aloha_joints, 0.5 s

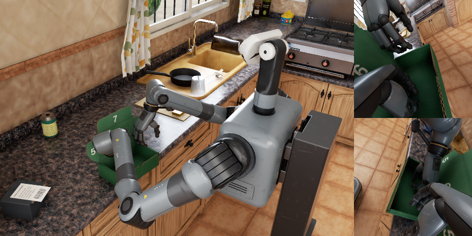R joints 34 33 -28 108 54 -99 -15, 537 -133 1014, -13 -32 -94, 41 84 -34, 50, tips 17 15 124, 27 80 125, 6 83 125, -16 81 121. L joints 38 24 -39 87 65 -69 -28, 574 -4 927, -7 -4 -100, -28 96 -2, 9, tips 18 -38 121, 25 -60 123, 6 -68 123, -14 -68 121. Torso joints 747. Base. Camera -200 928 1866, 43 -75 -50, -85 -52 4
[0.670, 0.424, -0.680, 1.526, 1.134, -1.201, -0.492, 0.09, 0.018, -0.038, 0.121, 0.025, -0.060, 0.123, 0.006, -0.068, 0.123, -0.014, -0.068, 0.121, 0.597, 0.570, -0.489, 1.884, 0.936, -1.736, -0.260, 0.52, 0.017, 0.015, 0.124, 0.027, 0.080, 0.125, 0.006, 0.083, 0.125, -0.016, 0.081, 0.121, 0.747, 0.000, 0.000, 0.000]

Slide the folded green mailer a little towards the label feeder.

[0.475, 0.394, -0.689, 1.703, 0.710, -0.982, -0.095, 0.21, 0.017, -0.028, 0.123, 0.025, -0.064, 0.124, 0.006, -0.065, 0.124, -0.014, -0.065, 0.121, 0.378, 0.636, -0.310, 2.158, 0.827, -1.785, 0.045, 0.77, 0.017, -0.001, 0.124, 0.028, 0.095, 0.125, 0.006, 0.095, 0.125, -0.017, 0.095, 0.121, 0.747, 0.000, 0.000, 0.000]
